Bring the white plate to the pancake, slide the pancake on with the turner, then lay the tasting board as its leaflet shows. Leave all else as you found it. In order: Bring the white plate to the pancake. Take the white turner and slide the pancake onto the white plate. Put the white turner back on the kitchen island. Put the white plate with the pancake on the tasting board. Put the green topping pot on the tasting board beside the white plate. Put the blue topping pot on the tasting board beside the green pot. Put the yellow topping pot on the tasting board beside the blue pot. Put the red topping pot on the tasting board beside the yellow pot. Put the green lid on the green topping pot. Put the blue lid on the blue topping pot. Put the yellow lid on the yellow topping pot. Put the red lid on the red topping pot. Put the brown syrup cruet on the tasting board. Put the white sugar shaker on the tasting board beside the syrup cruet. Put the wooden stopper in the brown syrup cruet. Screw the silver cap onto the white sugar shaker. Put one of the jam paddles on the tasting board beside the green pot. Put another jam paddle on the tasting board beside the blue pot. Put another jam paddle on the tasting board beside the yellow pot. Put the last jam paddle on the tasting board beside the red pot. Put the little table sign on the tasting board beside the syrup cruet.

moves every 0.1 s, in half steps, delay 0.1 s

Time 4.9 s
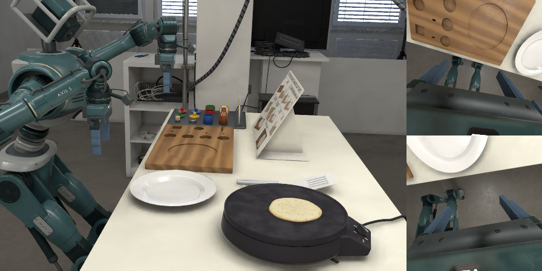C517 R430602550500600500500500400110e370580519 L469581649500600500501500400110e439539717

hold
R500496500 L500496500
R500484500e500484500 L500484500e500484500
R500468500e500466500 L500468500e500466500
R500456500e500458500 L500456500e500458500
R500448500e504454500 L500448500e499456498
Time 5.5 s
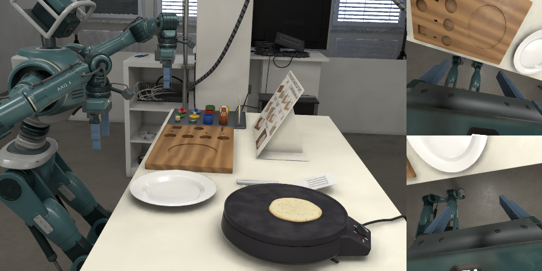C517 R430597550500600500500500400110e370576519 L469575649500600500501500400110e439535717

R500450500e502454499 L500450500e499456498
R500456500e500458500 L500456500e499456498
R500460500e500458500 L500460500e500458500
R500462500e500460500 L500462500e500460500
R500462500e500462500 L500462500e500462500
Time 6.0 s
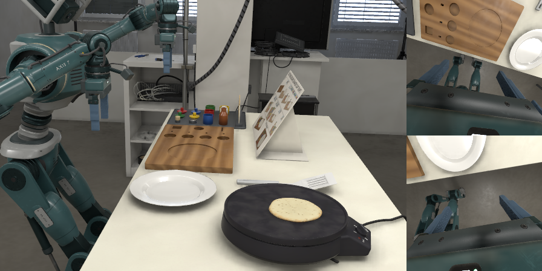C517 R430584550500600500500500400110e371564519 L469562649500600500501500400110e438523717

R500462500e500462500 L500462500e500460500
R500470500e498464501 L500470500e501464502
R500482500e496474500 L500484500e503474503
L500496500
hold
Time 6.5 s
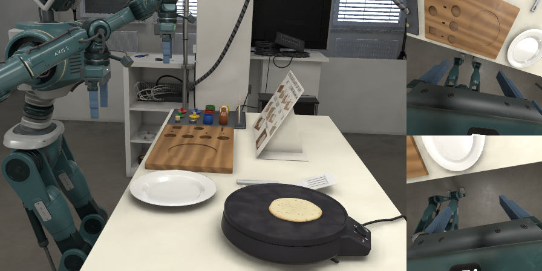C517 R430576550500600500500500400110e370555519 L469555649500600500501500400110e439513717

hold
hold
hold
R500500500 B501499495
B502497483
B504493468
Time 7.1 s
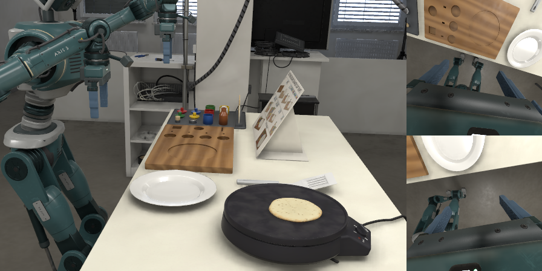C517 R430576550500600500500500400110e370555519 L469555649500600500501500400110e439513717

B506490454
B507488442
B508486434
B508485432
B508486433
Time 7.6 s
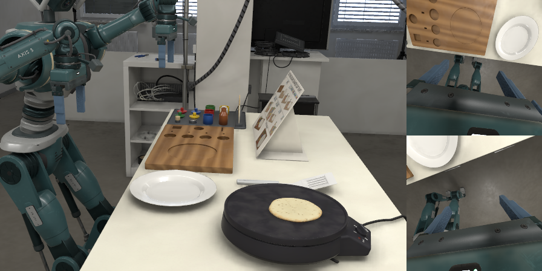C517 R413576532500600500481500402110e348555514 L469555622500600500482500402110e452513695

B507487439
B506489448
B505492461
B503495475
hold
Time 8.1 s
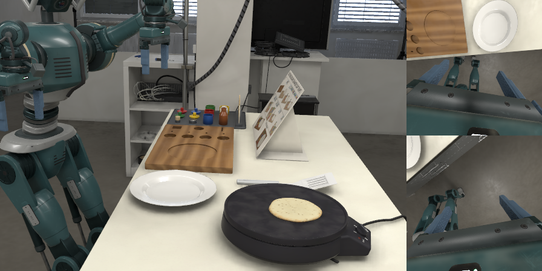C517 R388576516500600500460500408110e321555513 L463555592500600500461500408110e462513667

hold
hold
hold
hold
hold
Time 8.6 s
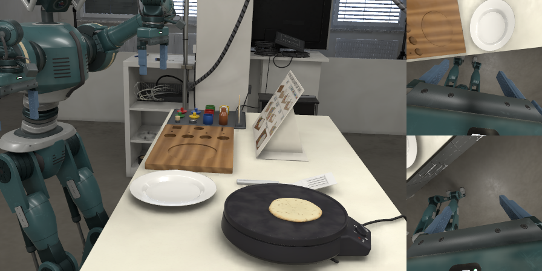C517 R386576516500600500459500409110e319555513 L462555590500600500459500409110e463513665

hold
R511508511506506493460 L508510514499498498460
R524518520512512486460 L516520528498496496460
R538526534517518478460 L526532546498494496460
R551534544522524471460 L533540558500494494460
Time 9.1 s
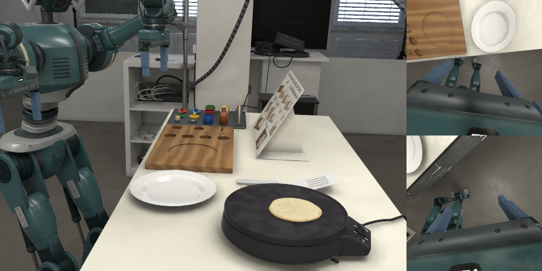C517 R389578518505600504455506411101e318556513 L464557593501600499461500408098e464514668

R560540549529528466460 L540548568499492492460
R563542552530530463460 L541550572499492492462
R566542555529532462460 L544552573499492492500e513520577
R566540555531532461460 L544554575499492492500e507520578
R566540553530532459500e472540531 L543552575499492492500
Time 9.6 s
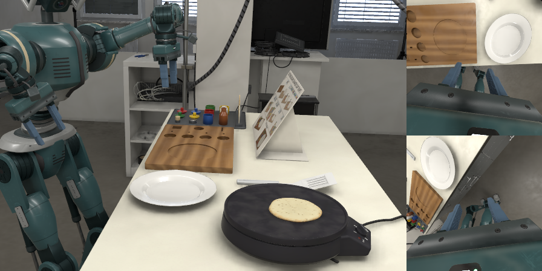C517 R405590531539590522441542431056e313565518 L475570611508600498467501405053e470519688

R566538548530532459500 L542550574499490492500
R565536546531532461500 L542550574499490492500
R565536546531532461500 L542554574499492492500
R562536545531532461500 L544554575499492492500
R559536542531532461500 L544552575498492490500
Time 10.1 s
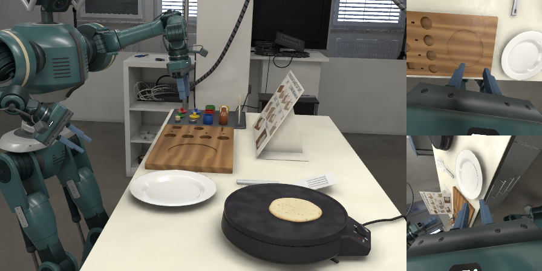C517 R423601544574561527448578466025e307574524 L487585632517599497476501403042e470527708

R552544537525526466500 L542550574498492490500
R547556530520520474500 L542550574499490492500
R535566520512512486500 L543552575499490492500e476526556
R522568510502504495500 L542552574499492492500e473524555
R512556503 L542552574498492490500e472526551
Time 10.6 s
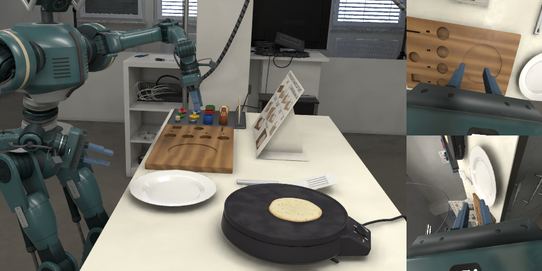C517 R436614553592535519466594493025e311598538 L498598650524597497484501401042e464536726

R509536501 L542550574498492490500
R504518500 L540546568499492492500
L535540557498492494500
R499502498 L525530544498494496500
L517520530500496496500
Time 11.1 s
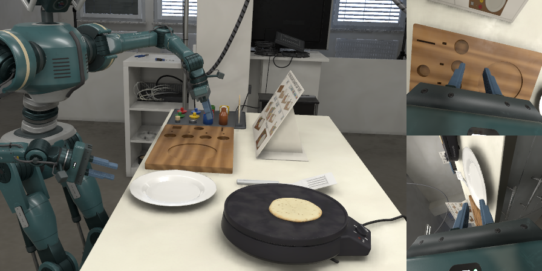C517 R439624554592534518467594493025e313600539 L511613671532595497492500400042e457543737

L508508514
hold
hold
hold
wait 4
R509512501501500497500 L516508496500500494500
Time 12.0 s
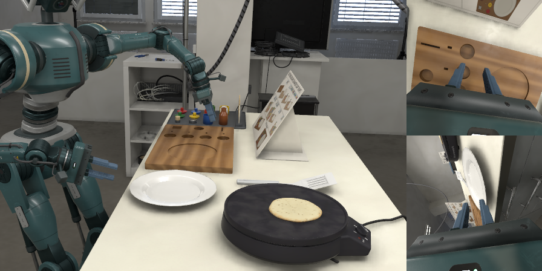C517 R438625554592534518467594493025e313600539 L513615675534594498494500400042e456544739

R517526499501500493500 L531516491499500487500
R526540500502500488500 L540520487499500483500
R532546499503500488500 L546520485498500479500
R533538501502502490500 L548522484497500477500
R534526503 L551522487499500477500
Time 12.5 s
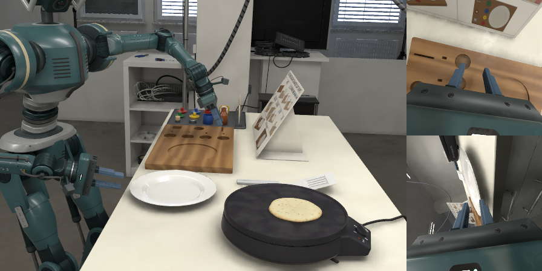C517 R444632554595527519474596495025e319601535 L521619673546589497493500400042e459546736

R535516507501500497500 L551520487500500478500
R535510507 L548520486498500479500e520510474
R533508506 L548522484497500477500
R526506504 L544520486498500479500
R514504503 L527512491499500487500
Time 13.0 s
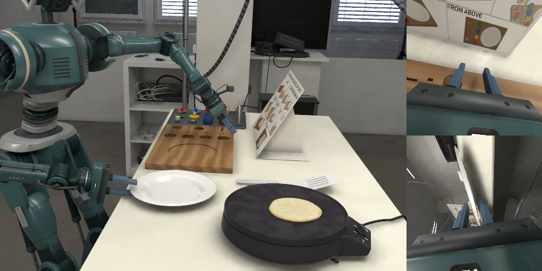C517 R454637555595523518477597496025e329607536 L535625669563578496494500400042e464550729

hold
hold
R500502500499500503476
hold
R500502500500500500500
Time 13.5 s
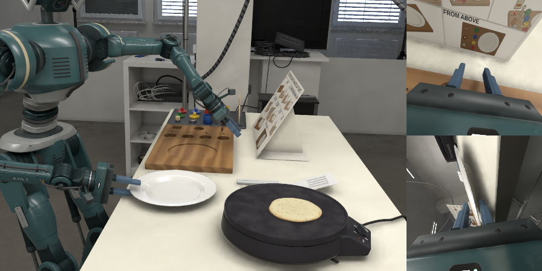C517 R455637555595524518477597496024e330608537 L538627667567574496494500400042e465552727

R500500500
hold
hold
R500490500 L502500499
R500476500 L512504497500500494500
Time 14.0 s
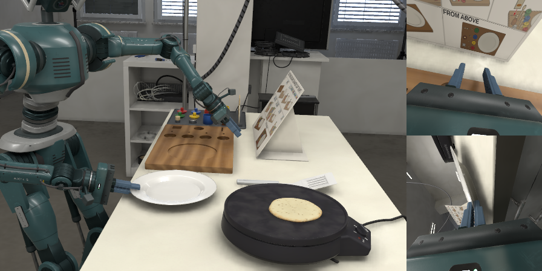C517 R455638555595526518475597495004e330608538 L538627667567574496494500400042e465552727

R501458502 L519508494500502489500
R500444504 L514508496
R498440505 L504502500499500498500
R496446506
R496460506
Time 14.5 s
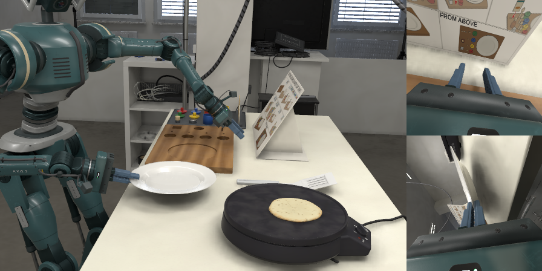C517 R455628555595527518474596495004e328611542 L541628667571571495493500400042e466553725

R498474505
L500500500
hold
hold
B500499500
B502497500
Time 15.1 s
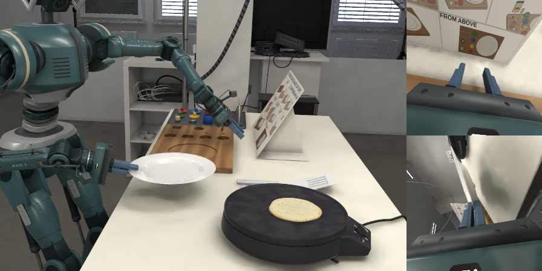C517 R454623556595526518474597495004e327612544 L541628667571571495493500400042e466553725

B504493500
B505488500
B507484500
B509481500
R501496502501498493500 B511477500
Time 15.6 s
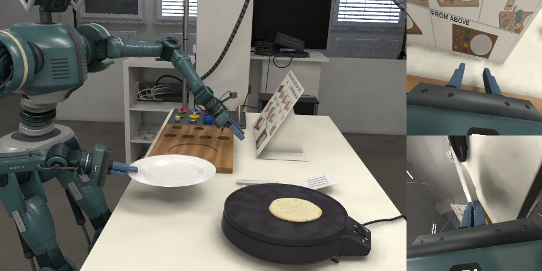C517 R454623551595526518474597495004e327612538 L541628661571571495493500400042e466553720

B512474499
B513472499
R500496500 B514470500
B515467500
R500496500501500493500 B516465499
